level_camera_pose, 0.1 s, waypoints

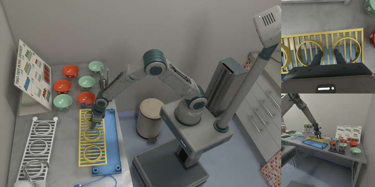R -150 1151 819, -27 96 -3, -15 -1 99, 43. Base. Camera 2047, 8 72 69, 99 -11 0
R462788455473596497485499599043 B500500500

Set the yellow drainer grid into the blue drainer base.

R471789458473596496484499599033 B501500500
